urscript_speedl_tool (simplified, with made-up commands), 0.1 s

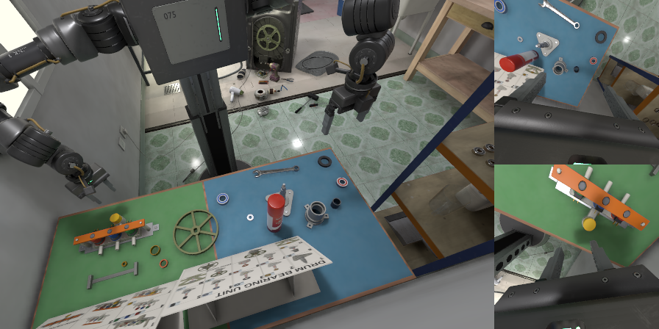R -560 686 387, 0 100 -1, -57 -1 -82, 50. L 249 467 473, 0 100 0, 92 0 39, 110. Base. Camera 852, -5 81 59, 100 6 0

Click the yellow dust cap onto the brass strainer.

right: speedl(in_tool([-0.017, -0.060, -0.116, 0.00, 0.00, 0.00]), a=5)
right: rq_move(138)
left: speedl(in_tool([0.000, 0.000, 0.000, 0.00, 0.00, 0.00]), a=5)
left: rq_move(0)
set_base([0.000, 0.000, 0.00])
